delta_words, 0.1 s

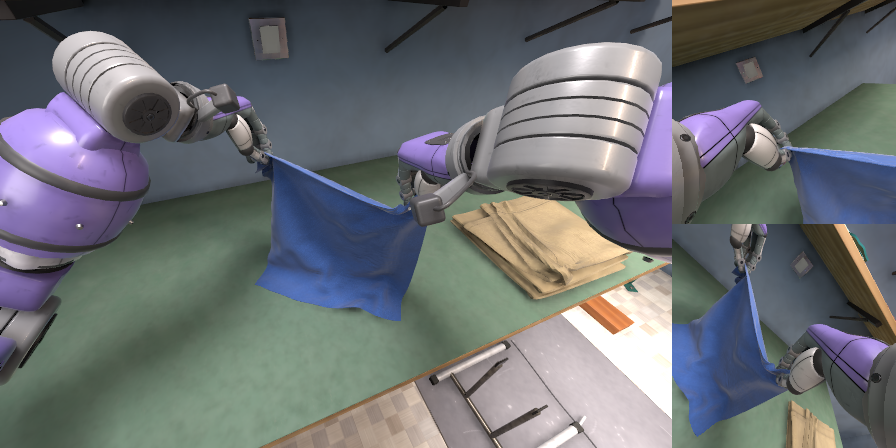R 113 232 300, 13 95 27, -32 -22 92, 0, tips 15 42 123, 21 55 125, 4 52 124, -12 49 122. L -121 217 409, 30 92 27, 2 28 -96, 0, tips 15 -44 122, 21 -55 125, 4 -55 124, -12 -52 122. Base. Head 5 42. Camera 496, 0 67 74, 100 0 0

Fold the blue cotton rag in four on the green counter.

R right 8 down 17 away 17 tipaway 1t502513495i499491497m500498499r500500500 L right 8 down 17 away 18 tipaway 2t502489495i499508497m500501500r500500500 B500500500
